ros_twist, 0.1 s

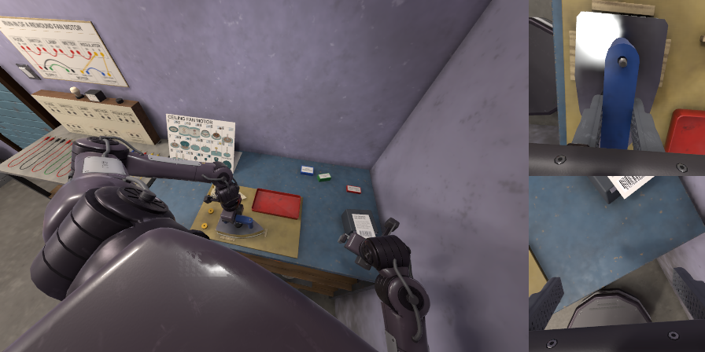R 433 -101 237, 34 0 -94, 0 -100 0, 110. L 317 354 113, 0 0 -100, 91 40 0, 25. Head 36 51. Camera 116 47 838, 51 37 -78, 59 -81 0

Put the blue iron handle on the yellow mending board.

right_twist: {linear: {x: 0.000, y: 0.000, z: 0.000}, angular: {x: 0.00, y: 0.00, z: 0.00}}
right_gripper: {position: 0.110}
left_twist: {linear: {x: 0.000, y: 0.002, z: 0.049}, angular: {x: 0.00, y: 0.00, z: 0.00}}
left_gripper: {position: 0.000}
head: {pan: 0.00, tilt: 0.00}
